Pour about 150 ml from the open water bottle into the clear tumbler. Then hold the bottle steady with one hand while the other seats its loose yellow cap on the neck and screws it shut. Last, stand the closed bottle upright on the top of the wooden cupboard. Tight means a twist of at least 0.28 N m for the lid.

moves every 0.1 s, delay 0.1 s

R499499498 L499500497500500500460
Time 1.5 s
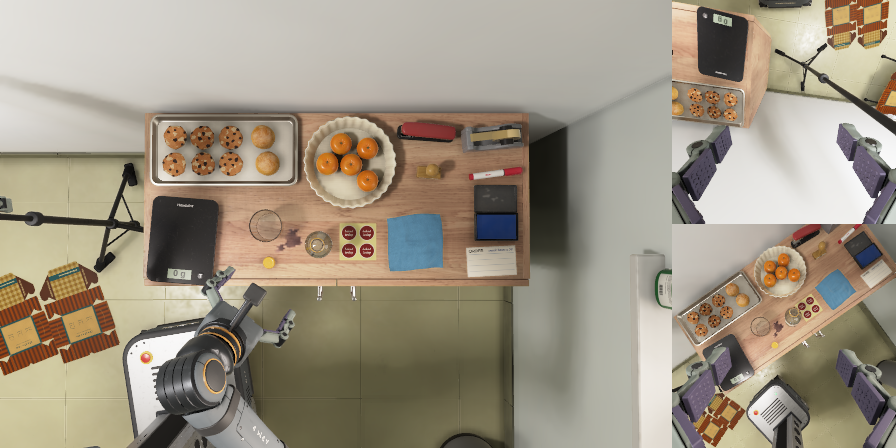C588 R466708226523590537581503441106e482698141 L341723261500600500401500484106e322687184

R498502499500500499500 L499504500501500499460
R498507501500501498500 L501512505502500498460
R496514504500502497500 L504525512503500497460
R495522507500503496500 L507538520504500495460e499536515
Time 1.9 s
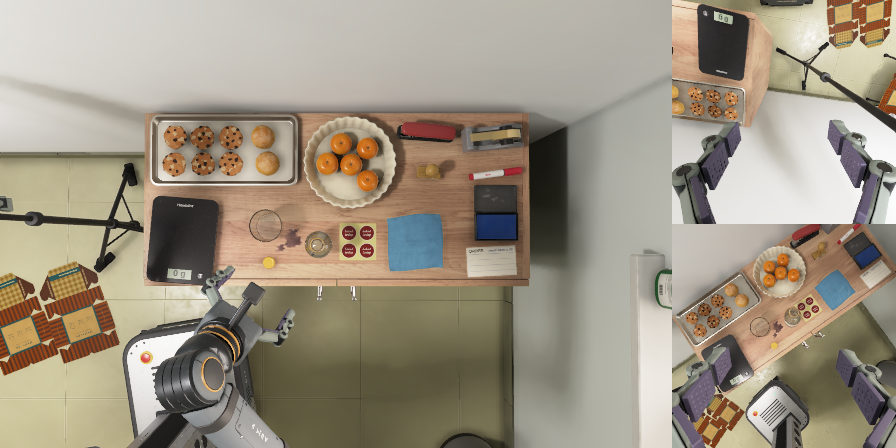C588 R466709227524590537581502441106e482698142 L341725262501600501401501484085e322688185

R493530509500504494500 L510550525505500493468e498555520
R490537511500505492500e502539528 L512558528507500492500e499560517
R487541512501505491500e499553535 L512563526507499492500e500562513
R484543512503505492500 L511565523508499492500
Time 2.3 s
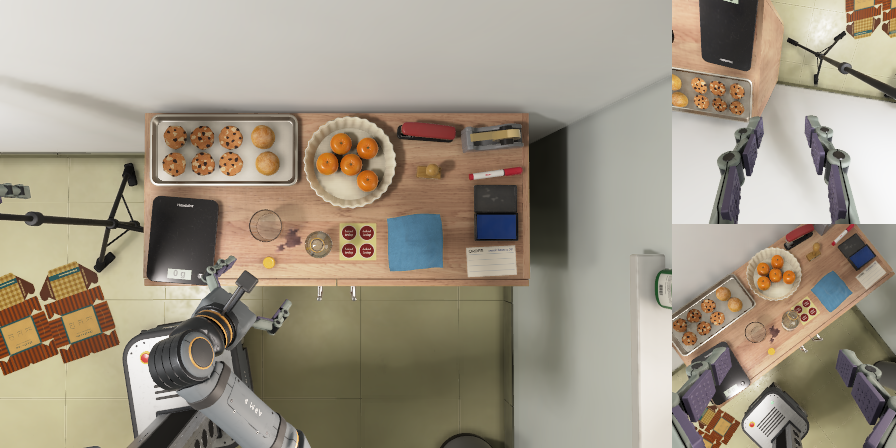C588 R464719230532588535578497437106e483706148 L345741271508600506402509485046e321701190

R487535509503504494500 L510568519507499492500
R492522503 L509569515507500493500
R496509499501501498500 L506556510505500495500
L503534504504500497500
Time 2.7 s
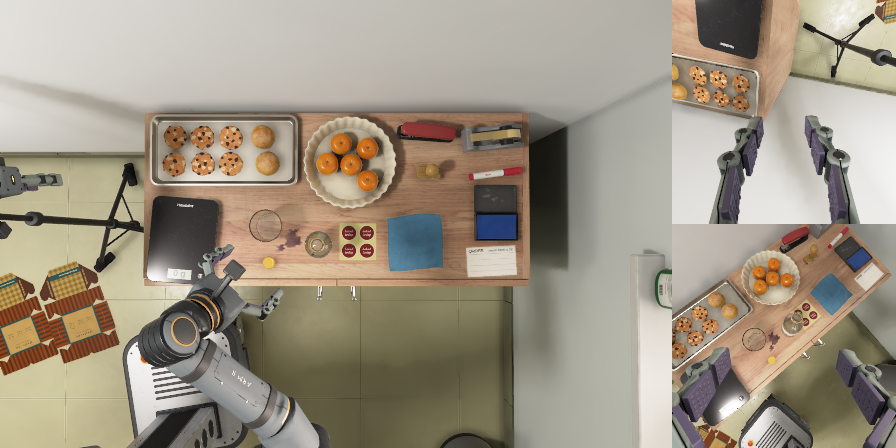C588 R460730234539585536575493434106e483717155 L348763278516598513403518485046e321719192

hold
hold
hold
hold
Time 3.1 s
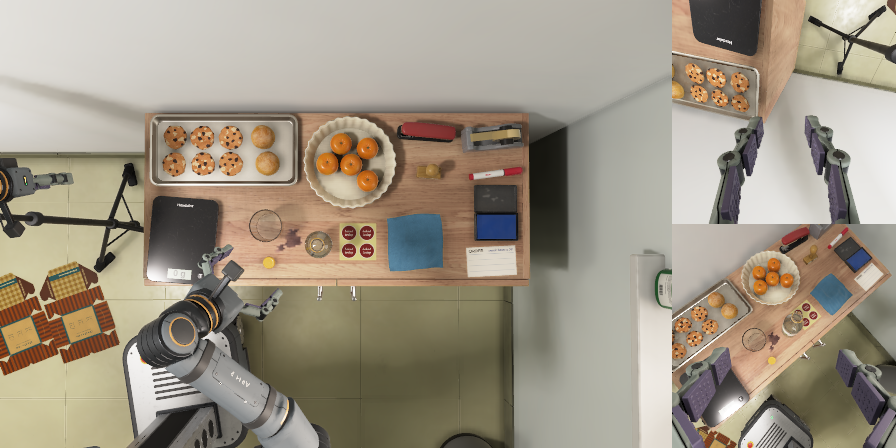C588 R460730234540584536575493434106e483717155 L349769279518597515403520485046e321726191

hold
L499499497
R499499497
R499498496
hold
R499498496
hold
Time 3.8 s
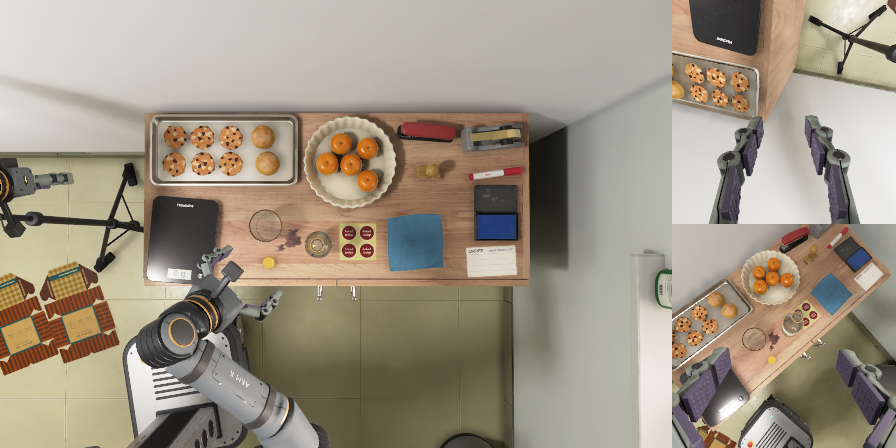C588 R460730233540585536575493434106e483717155 L349769279518597515403520485046e321726191

hold
hold
R499505500501501499500e501489493 L500511499501500499500
R498512502501501498500e501487493 L502524500501500498500
R496521504502502496500e501490494 L502537501502500497500
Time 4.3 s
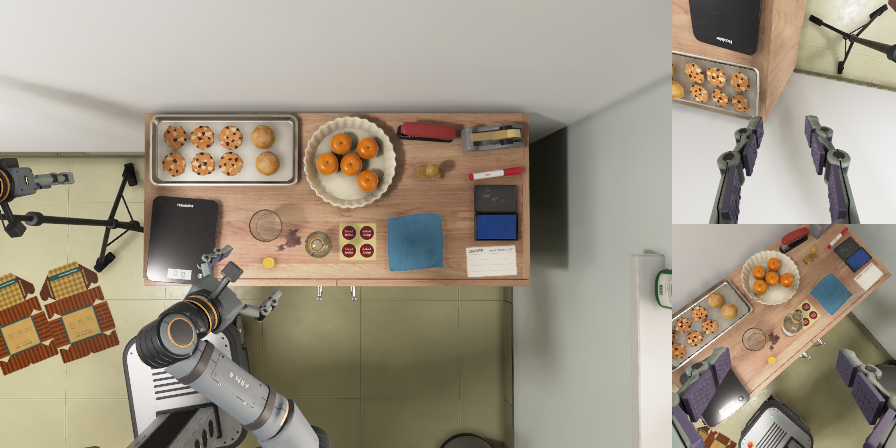C588 R460731234540584536574493433106e483716155 L350770279518597516403521485046e321726191

R494529506503502495500 L503544502503500496500
R492538507505503494500 L502554501504500495500
R492544507506503494460e500504503 L501559500504500495500
R493540505506502495460e500510504 L500555498504500496500
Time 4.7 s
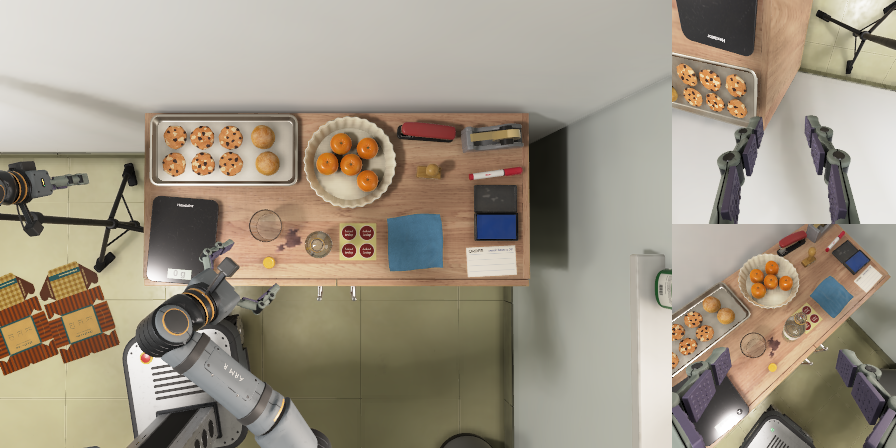C588 R458741236546580538572491431106e483714154 L351786280522596518404525486046e321732190

R494532502505501496460e500507503 L499544497503500497500
R495526500504500497460e500499502 L498535496503500497500
R497523500504500497465e497533505 L498530496
R496527500504501497500e493565507 L498535494503499497500e497518496
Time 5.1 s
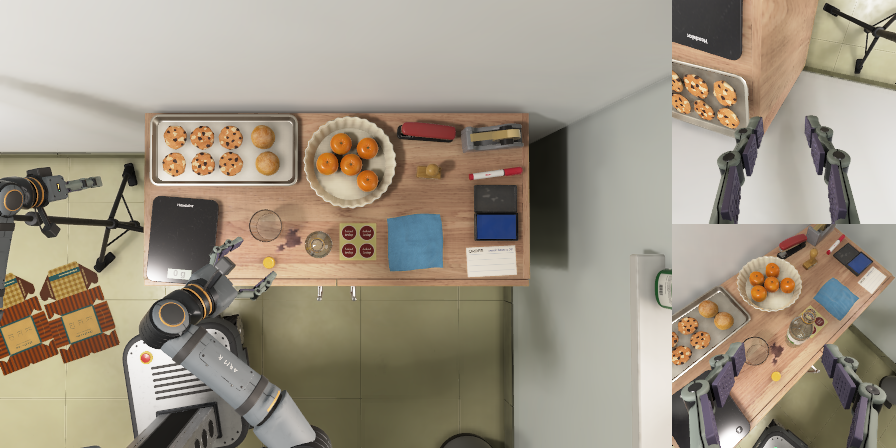C588 R457752238551576541570492429075e483716155 L351801280526594521405529487046e320741188

R495536499505502496500 L497546492503499496500
R495545498507503495500 L496558489504499495500
R495551495508504495500 L493565485505500495500
R494553492509504495500 L492567481505500495500
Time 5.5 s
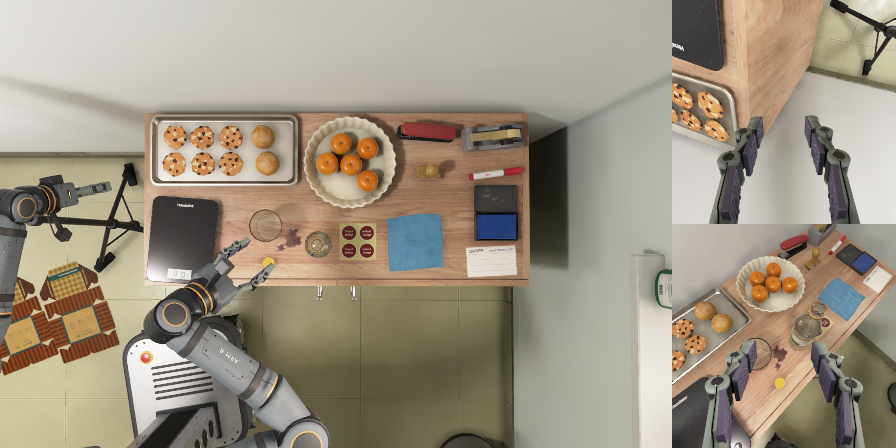C588 R455764239554571545569493428060e480738156 L350816279530592524407533487046e319748186

R494553490509504495500 L491566478505500495500
R495553488509504495500 L491565475505500495500
R496552488509505495500 L490564472505499495500
R496552487509506494500 L489562469505499495500
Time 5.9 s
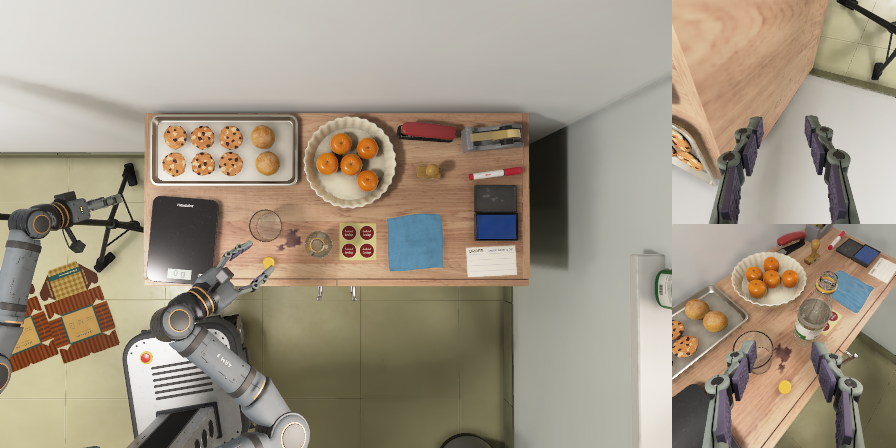C588 R453781236560564549565497424060e469764148 L347838272535589529409539489046e317760180

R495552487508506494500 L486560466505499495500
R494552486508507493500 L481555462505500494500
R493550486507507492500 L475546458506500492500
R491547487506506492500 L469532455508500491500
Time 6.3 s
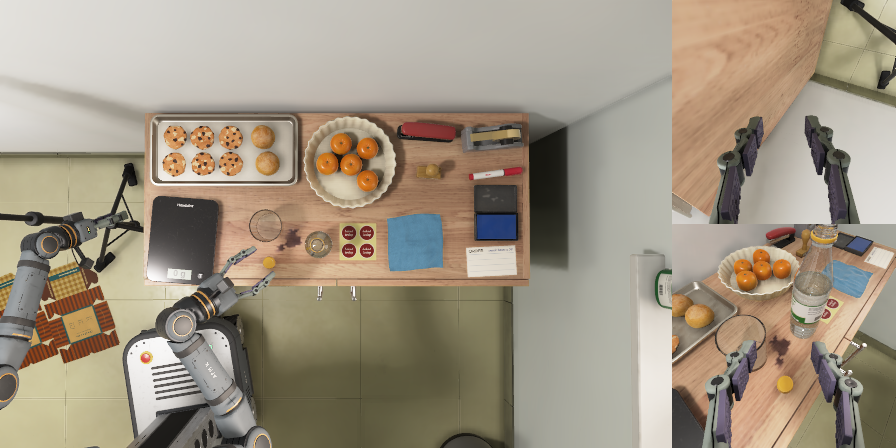C588 R452798233567555549559500419060e447784133 L343857262540585533411546491046e314771171

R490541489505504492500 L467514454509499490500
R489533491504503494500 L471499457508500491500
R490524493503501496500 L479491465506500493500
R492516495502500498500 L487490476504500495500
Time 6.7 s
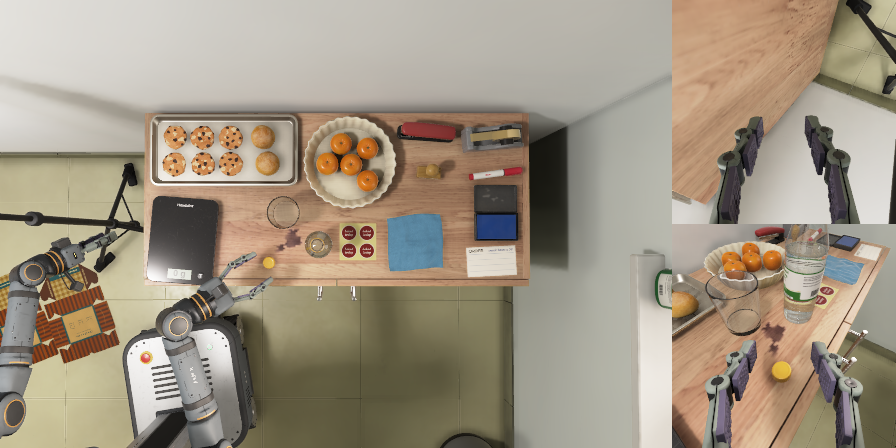C588 R449811229574547548555500416060e427790123 L333862248548577541417555495046e310785152

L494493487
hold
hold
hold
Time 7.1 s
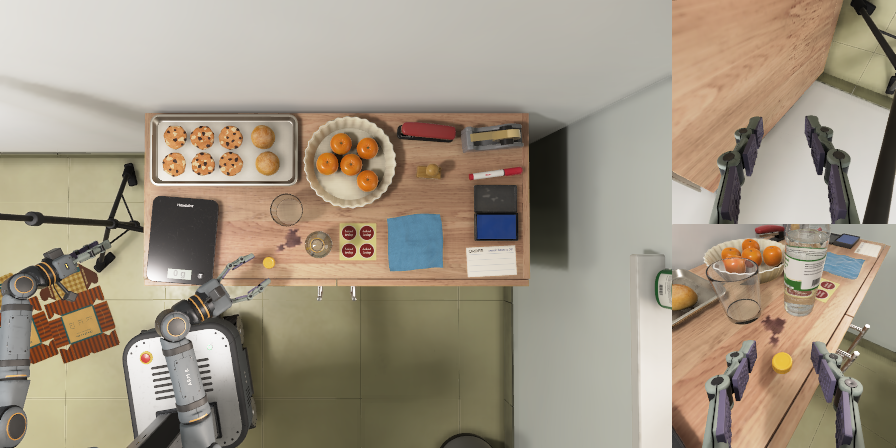C588 R448815228574546549555500416060e421791121 L331861243551575543418558496046e309789143

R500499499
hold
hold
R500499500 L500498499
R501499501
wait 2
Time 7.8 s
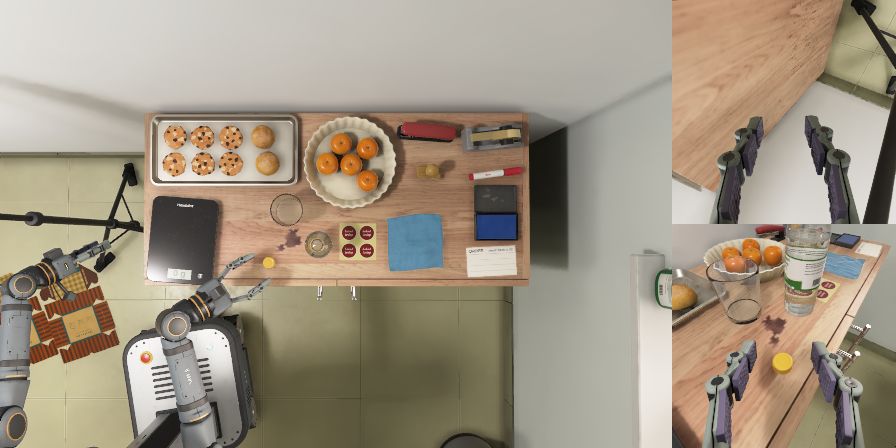C588 R448815229574546549555500416060e422791121 L331860243551575543419558496046e309789143

hold
L499499499
hold
R500500499
R502507501
R505515503
R508524505501501499500
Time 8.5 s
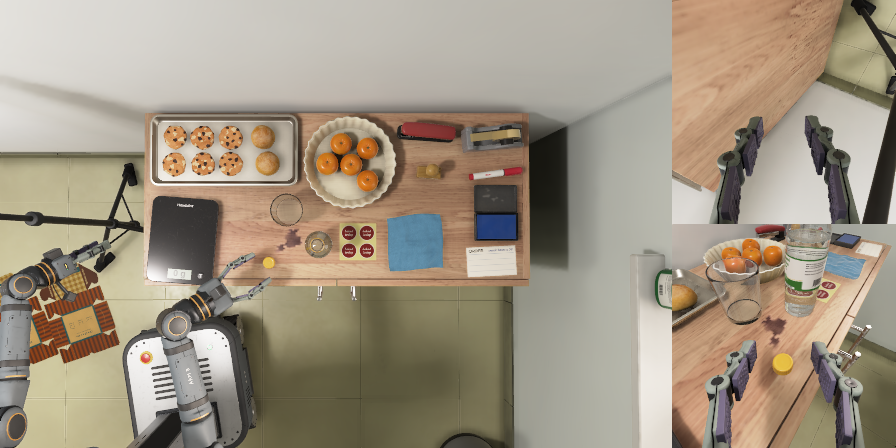C588 R448815229574546549555500416060e422791121 L331860243551575543419558496046e308789143

R510530506
R509528505
R507522504500500500500
R504513502
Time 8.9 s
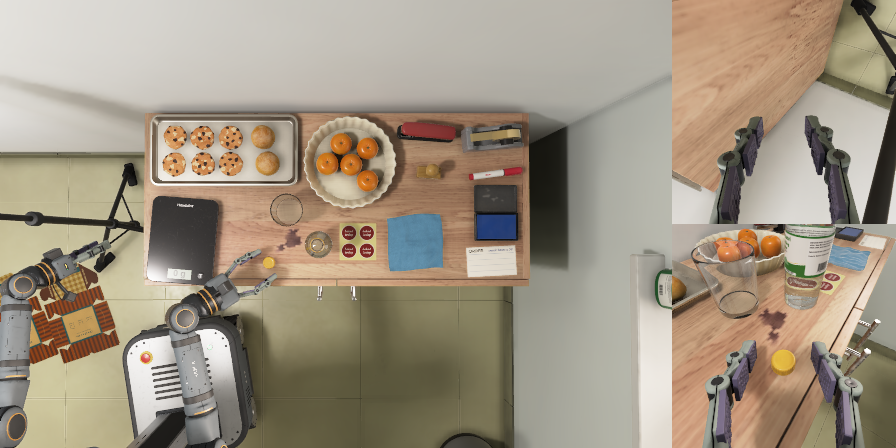C588 R451824231575545548554500416060e423791124 L331860243551575543419558496046e308789143

hold
R500502499
R499500499500500500462
hold
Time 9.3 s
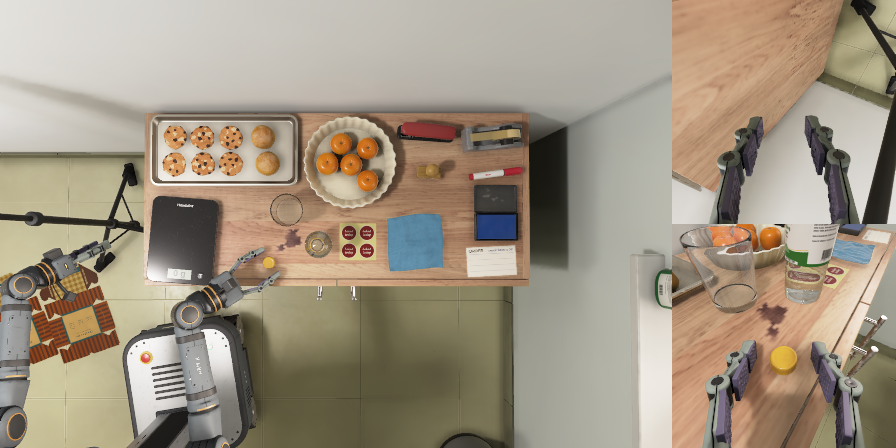C588 R452828232575545549554500416060e424791125 L331860243551575543419558496046e308789143

hold
R500499499
hold
hold
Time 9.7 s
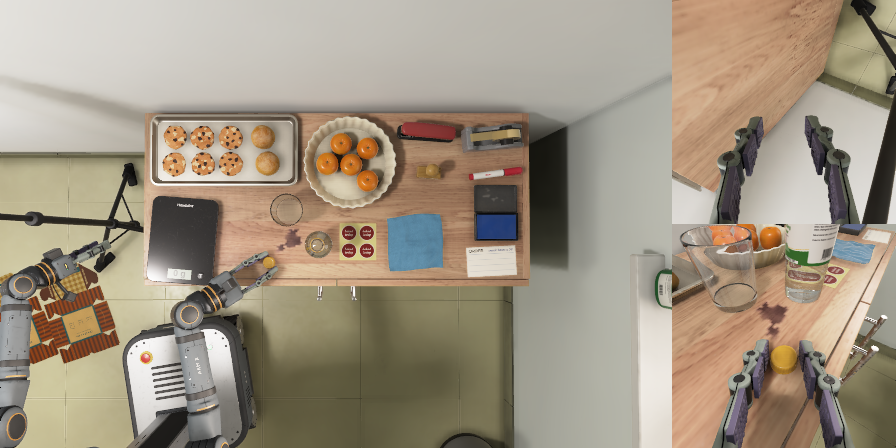C588 R452828232575545548554500416031e424791125 L331860243551575543419558496046e308789143

hold
hold
R500498499 L500497499
R500494499e500495501 L500493499e500495501
R499487499e500488501 L500486499e500487501
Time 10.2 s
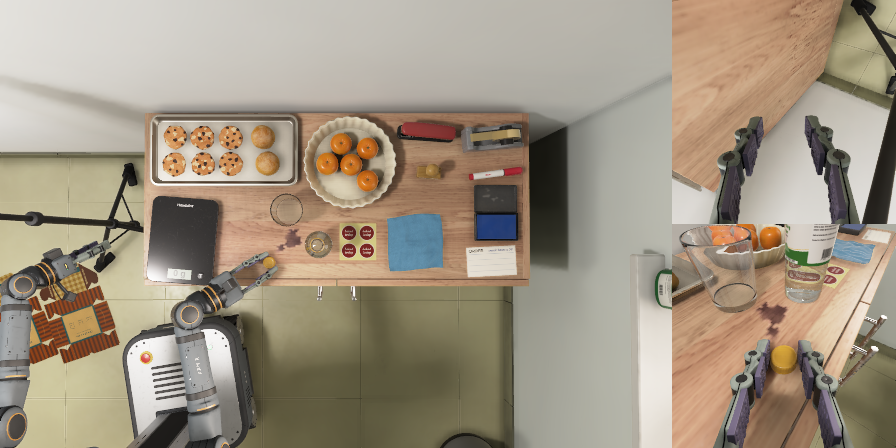C588 R452828232575545548554500416030e424791125 L331860243551575543419558496046e308789143

R499478499e500479501 L500479499e500479501
R499471499e501474500 L500471499e500474500
R500466499e502472500 L500466499e501472499
R500465499e502471500 L500465499e501472499
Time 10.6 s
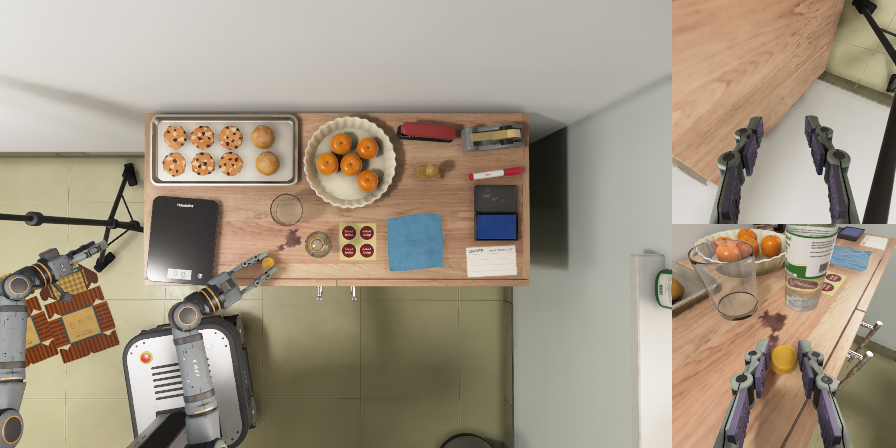C588 R452822232575545549554500416030e424786125 L331855243551575543419558496046e309784143

R500467499e501472501 L500467499e500472500
R499469499e500472501 L500470499e500472501
R499472499e500472501 L500473499e499472502
R499472499e500472501 L500473499e499472502
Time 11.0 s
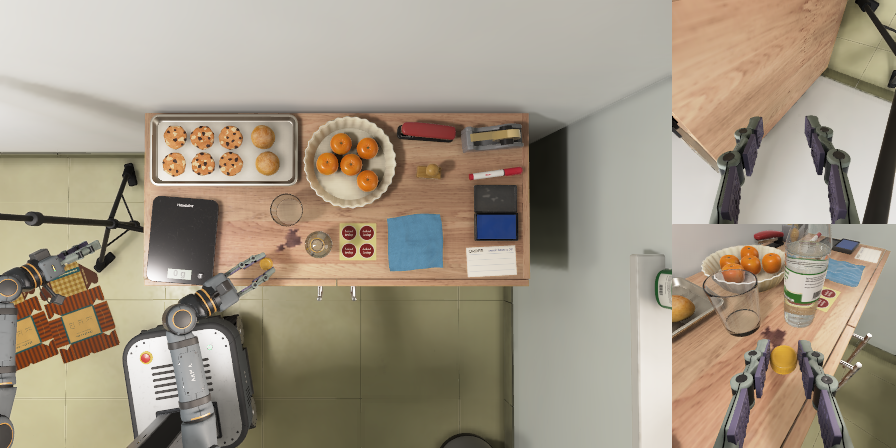C588 R452812232575545548554500416030e425777125 L331844243551575543419558496046e309775142

R500471499e500472501 L499471499e499472501
R500471499e500472501 L499471499e499472501
R500471499e500472501 L499471499e499472501
R500472499e500472501 L500473499e499472502
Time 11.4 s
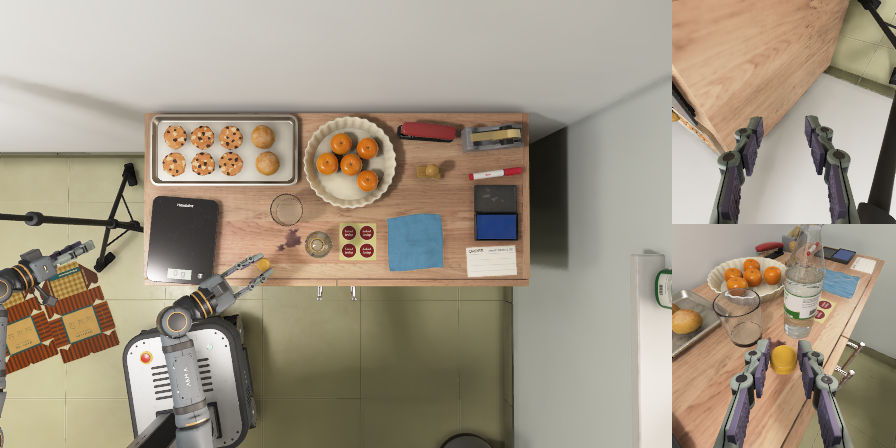C588 R452803232575545548554500416030e424768125 L331835243551575543419558496046e309766142

R499472499e500472501 L500472499e500472502
R499473499e500472501 L500473499e499471502
R499477499e499472502 L500477499e499471504
R500484499e499479502 L500484499e498477504
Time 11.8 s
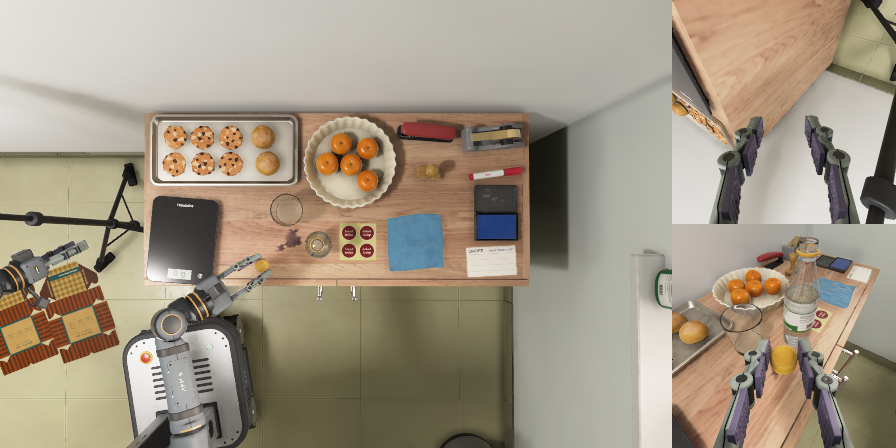C588 R452794232575545549554500416030e424759125 L331827243551575543419558496046e309757142

hold
hold
hold
R499498499
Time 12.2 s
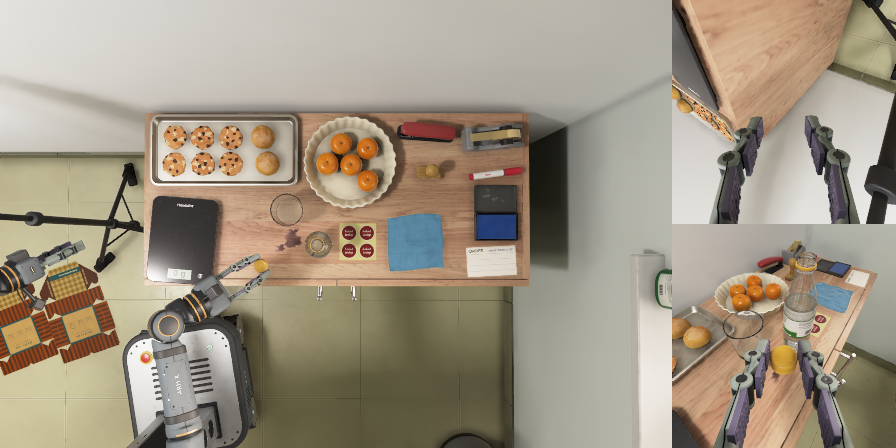C588 R452790232575545549554500416030e424754125 L331823243551575543419558496046e308752143

hold
hold
R497499505500497498500
R494499512501494496500
R489500522501489494500
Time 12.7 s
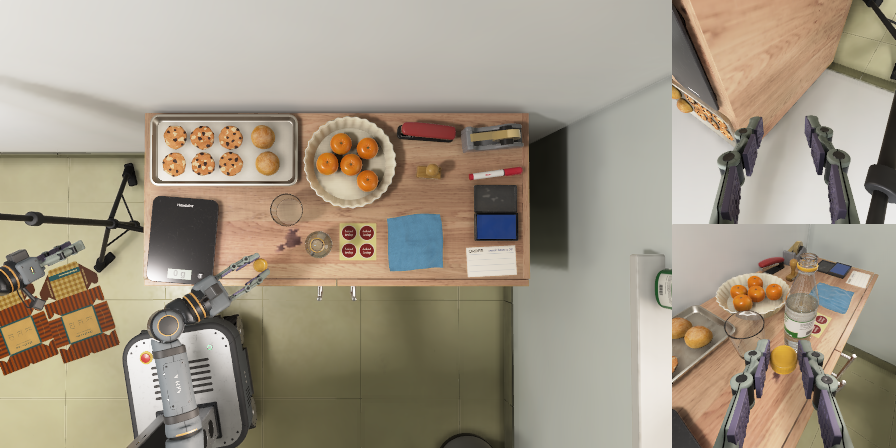C588 R452790233575544549555499417030e424754125 L331823243551575543419558496046e309752143

R484501529502486491500
R479502534502482490500
R474503537501480488500
R470504537501478488500
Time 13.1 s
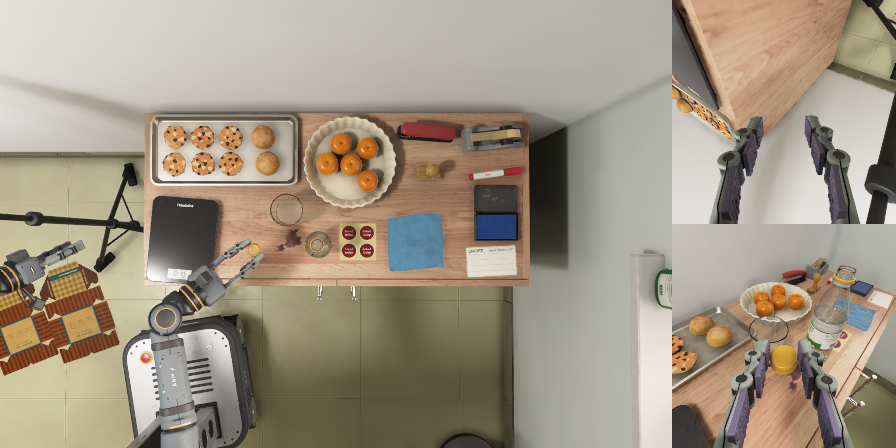C588 R447791242570536561567495426030e420755128 L331823243551575543418558496046e309752143

R466505536500478488500
R464505534499477488500
R462506533499477488500
R461507531498477488500
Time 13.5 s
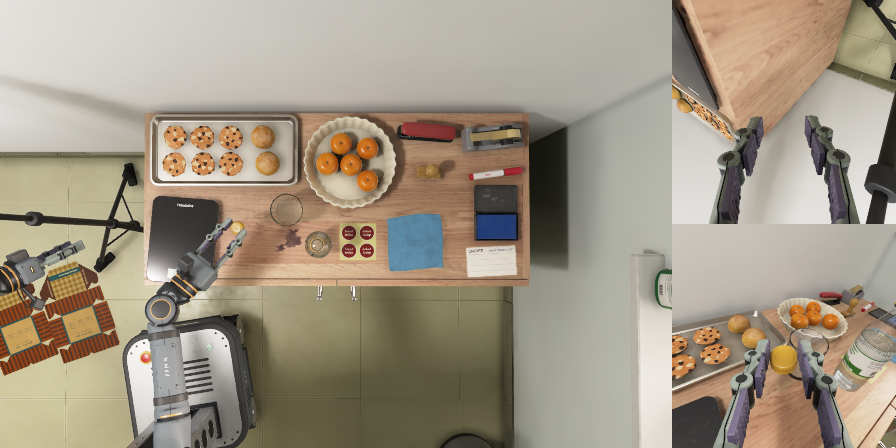C588 R437793254559527576581484444030e416756132 L331823243551575543418558496046e309752143

R459508529498477489500
R458509526497477489500
R457510524496477489500
R456511522496478489500
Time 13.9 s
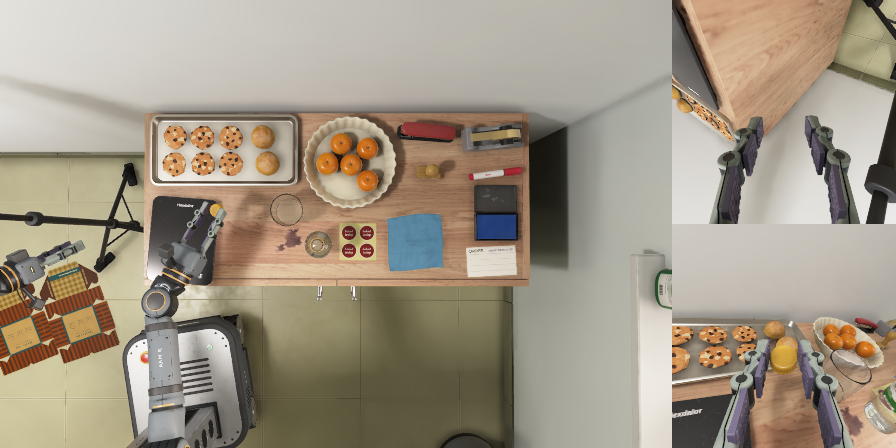C588 R424796264542523588589472465030e412756137 L331823243551575543418558496046e309752143

R456512520496478489500
R455513518495477489500
R455514516495477490500
R455516513494477490500
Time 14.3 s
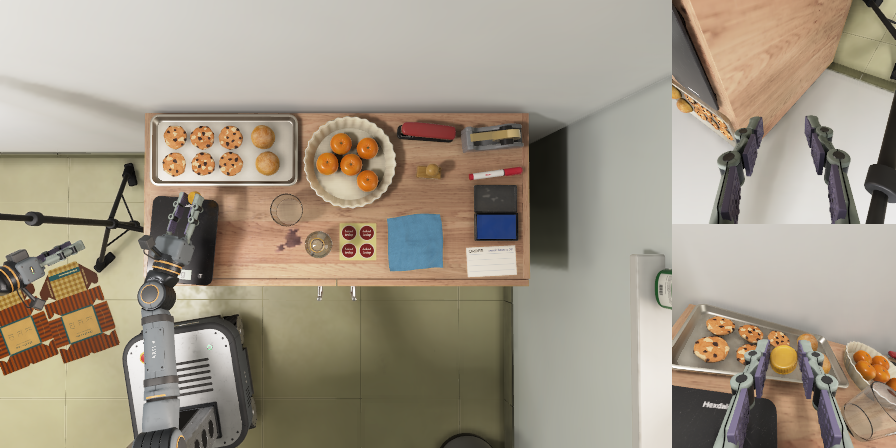C588 R410800271523524595591459489030e410756142 L331823243551575543419558496046e309752143

R455516511494477490500
R455517509494477490500
R456517507494477490500
R456518504493478490500
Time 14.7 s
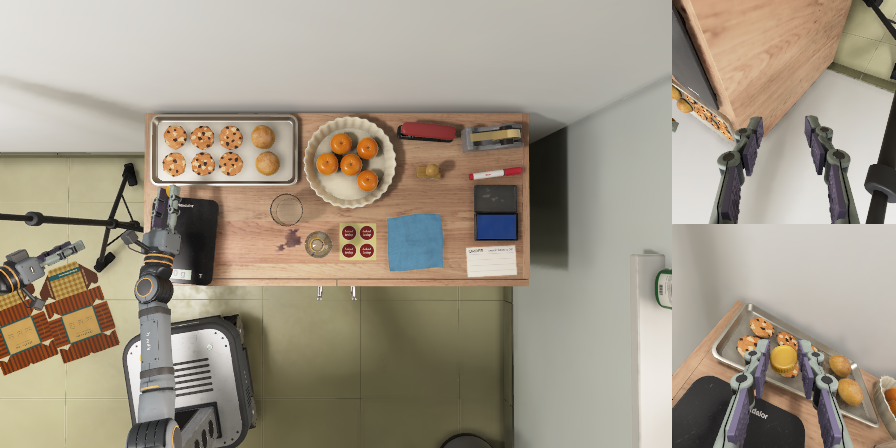C588 R396805275502528596585449513030e407755147 L331823243551575543419558496046e309752143

R458518502492478490500
R462516500493480491500
R466515499494482492500
R469514498494483493500
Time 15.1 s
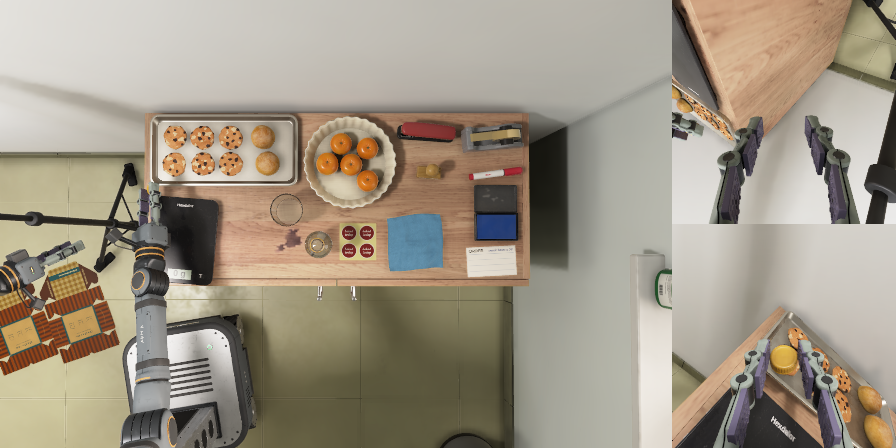C588 R383811276484537592574443536030e405754152 L331823243551575543419558496046e309752143

R468515496494482493500
R466515494493480492500
R464517491492479491500
R464517489492479490500
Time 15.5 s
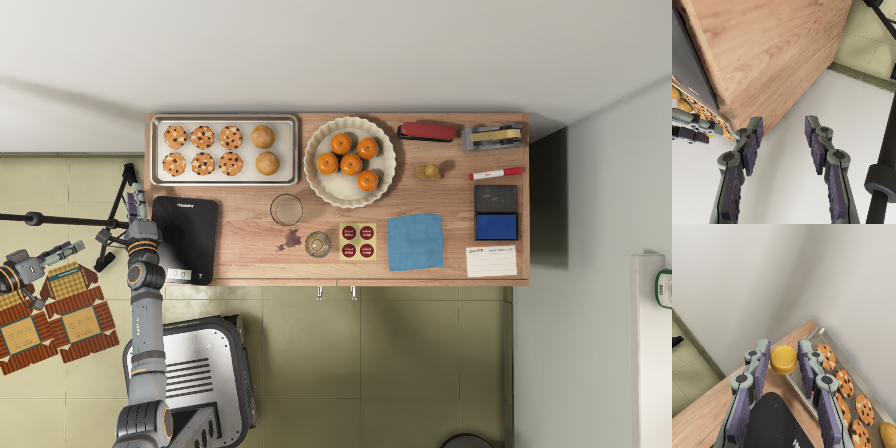C588 R372817275469545584559440554030e404753156 L331823243551575543419558496046e309752143

R465518487491479490500
R466517485491479490500
R467516483490479491500
R468516481490479491500
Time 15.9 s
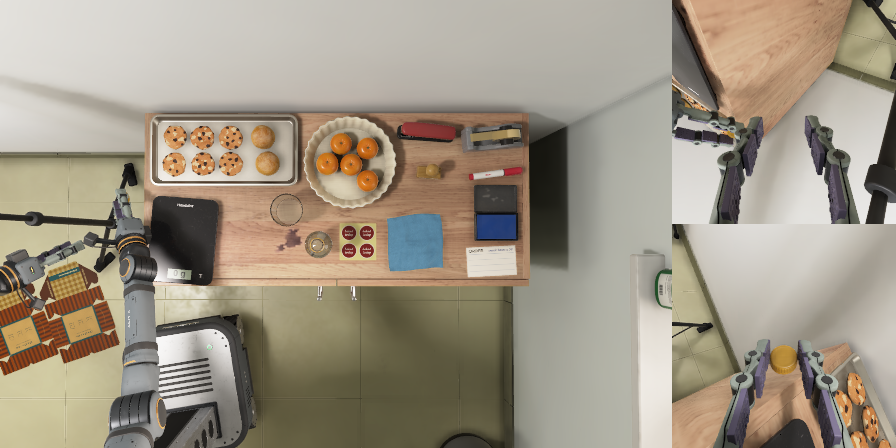C588 R361823272457556570538441571030e401751161 L331823243551575543419558496046e309752143

R470514479490479491500
R472514477489479491500
R473512475489479490500
R475511474489479490500
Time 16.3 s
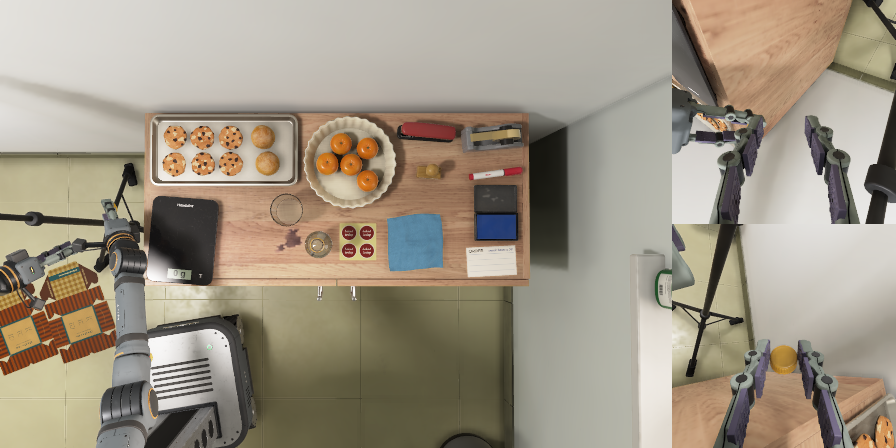C588 R351828266449568552515447583030e398748167 L331823243551575543419558496046e309752143

R477509472489480490500
R479508471489480490500
R482506472490482491500
R486504475491484492500 L500500500
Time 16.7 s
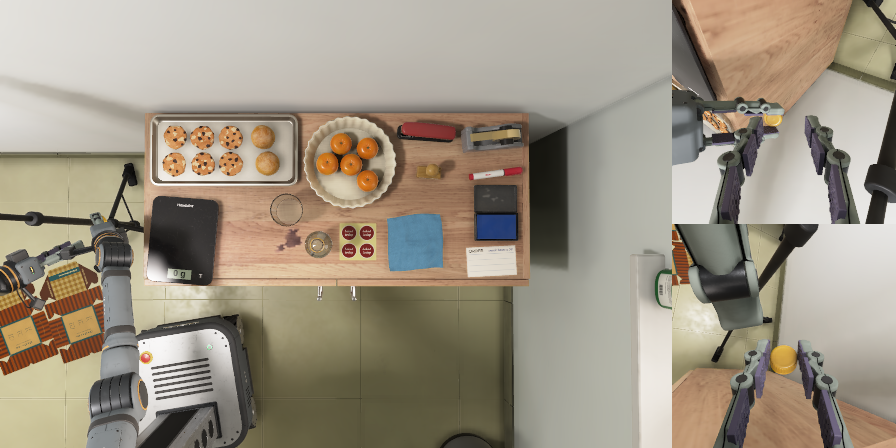C588 R343832257448579532490457590030e394745171 L331823243551575543419558496046e309752143

R490503479493487494500 L503504502
R493501484495490495500 L505507505
L507510507501500500500
R499499495498497499500 L507510506
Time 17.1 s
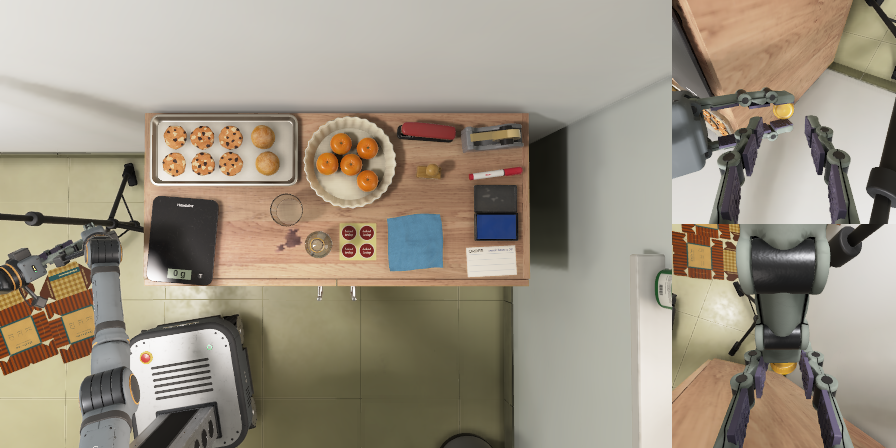C588 R340833251450585518474465590030e391742175 L331825245551575543419558496046e309751144

L505506504
hold
hold
hold
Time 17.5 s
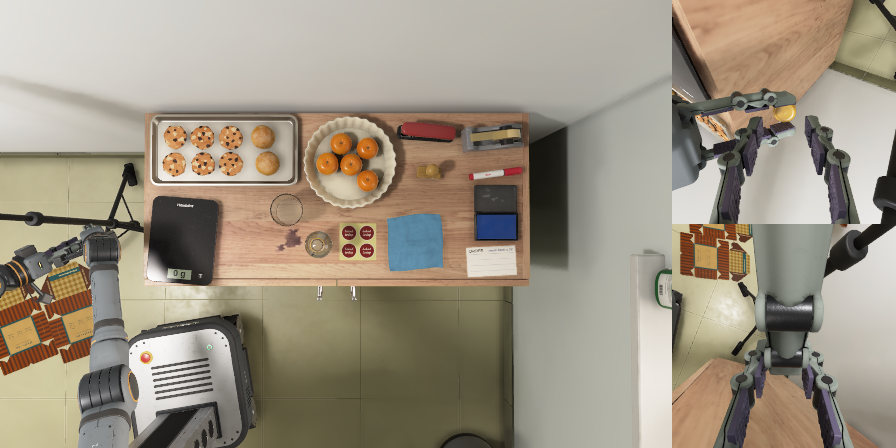C588 R340833250450585516472467590030e391741176 L333827246551574543419558496046e309750147

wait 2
L504504502
L507509505500500501500
L511513508
L511515509
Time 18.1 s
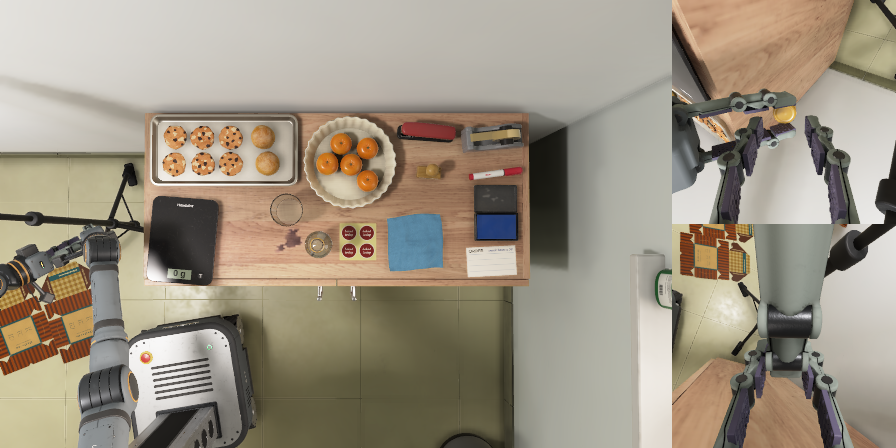C588 R340833250450585516472467590030e391741176 L334828247551574543419558496046e309749149

L511514508
L509512506
L506507503
hold
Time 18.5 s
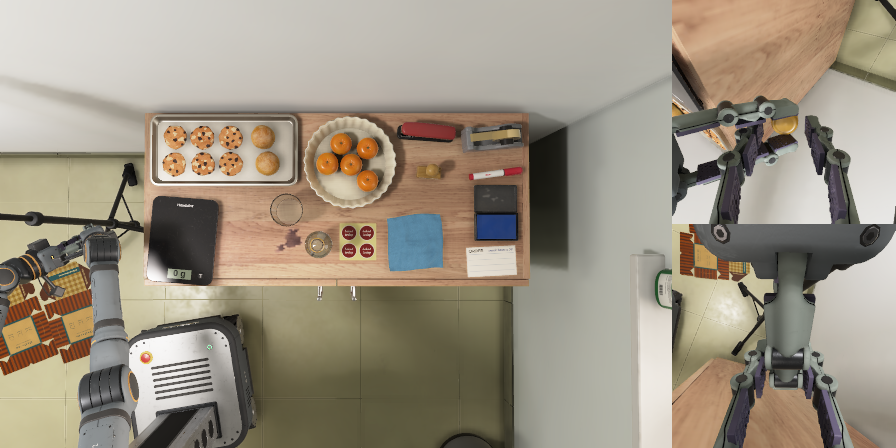C588 R340833251450585516472467590030e391741176 L337833250551575543418557496046e309745157

hold
L500498499500500500472
hold
hold
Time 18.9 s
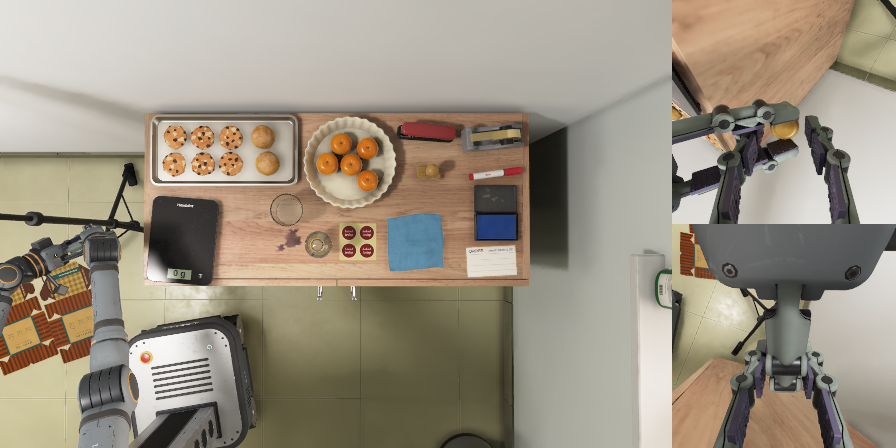C588 R340833250450585516472467590030e391741176 L338834250550575543418557496046e309744160

hold
hold
hold
hold
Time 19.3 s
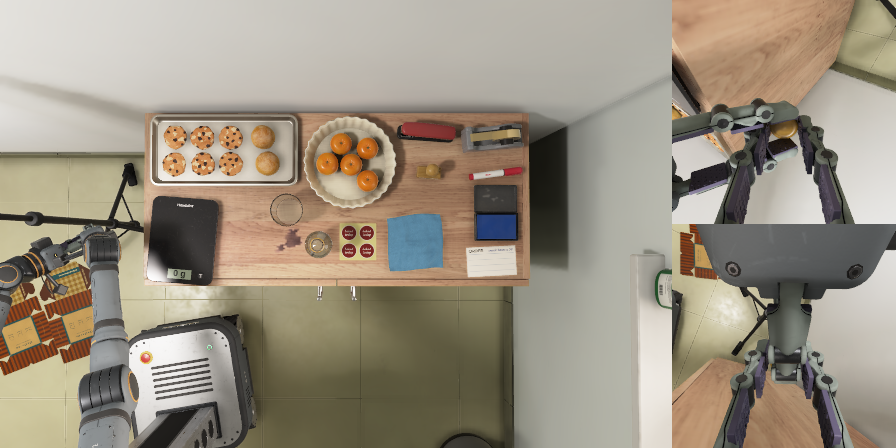C588 R340833250450585516472467590030e391741176 L338834251550575543418557496030e309743160

hold
hold
L501498498
L501498497
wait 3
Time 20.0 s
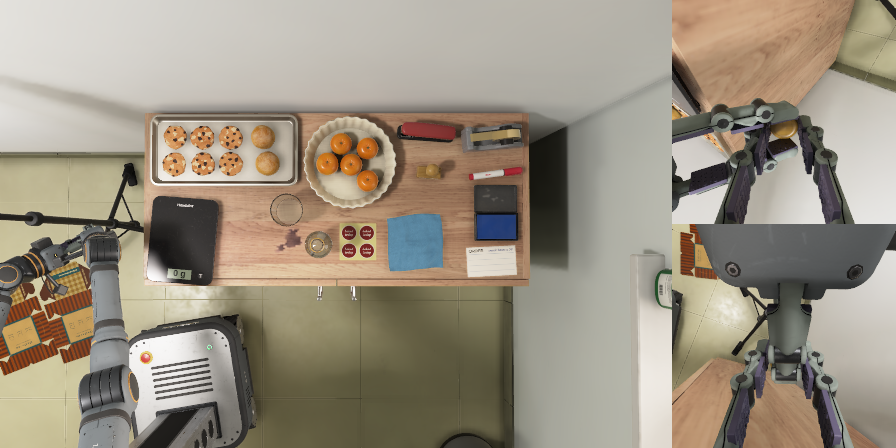C588 R340833250450585516472467590030e391741176 L338834250550575543418557496030e309744160

hold
R500498499500500500518
hold
hold
hold
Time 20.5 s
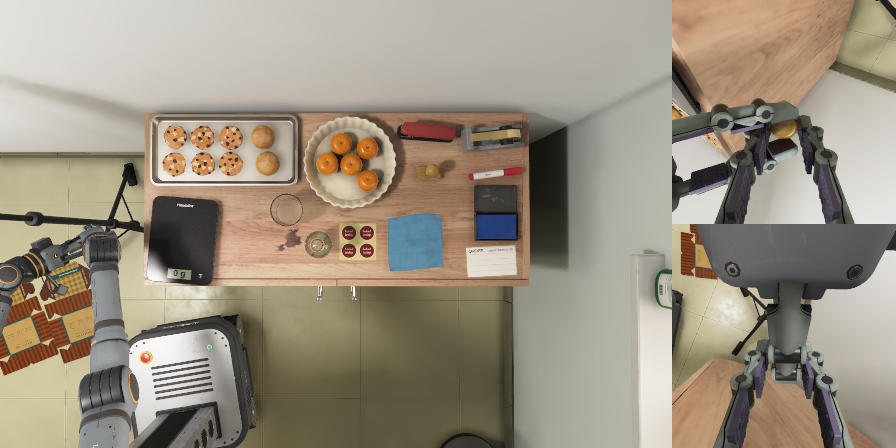C588 R340833250450585516472467590033e391742175 L338834250550575543418557496030e309744160

hold
hold
R505499500 L498494496
R513500503 L493488492
